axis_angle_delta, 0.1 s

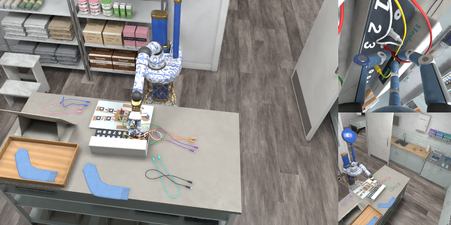R 821 -48 102, 71 0 -71, 71 -1 71, 16, tips 0 -16 146, 14 8 145, -13 8 146. Base. Camera 2036 307 1796, -64 -6 -76, -11 99 1

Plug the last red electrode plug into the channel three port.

position: 0.0 0.1 -0.1; gripper: 2.0; thumb: 0.0 -0.2 0.1; index: 0.2 0.1 0.1; middle: -0.2 0.1 0.1
base: 0.0 0.0 0.0
